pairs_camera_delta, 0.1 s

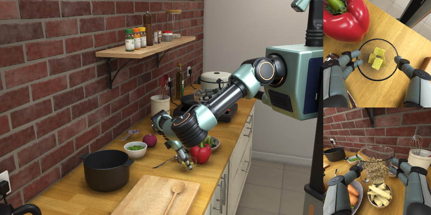R 214 -60 1847, -98 18 -3, -8 -29 95, 57, tips 0 -38 146, 12 37 147, -12 35 147. L 113 242 1488, 49 80 33, 17 29 -94, 77, tips 0 50 145, 12 -46 145, -12 -42 144. Camera 1615, -2 -96 -29

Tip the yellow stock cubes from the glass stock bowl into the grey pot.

R: position x=+0 y=+0 z=+0 grip=-15 thumb thumb_x=+0 thumb_y=+14 thumb_z=-2 index index_x=+0 index_y=-12 index_z=-2 middle middle_x=+0 middle_y=-12 middle_z=-2 | L: position x=-4 y=-31 z=-10 rotation rx=-0.1 ry=+0.0 rz=-0.1 grip=-15 thumb thumb_x=+0 thumb_y=-17 thumb_z=+0 index index_x=+0 index_y=+15 index_z=-2 middle middle_x=+0 middle_y=+13 middle_z=-2
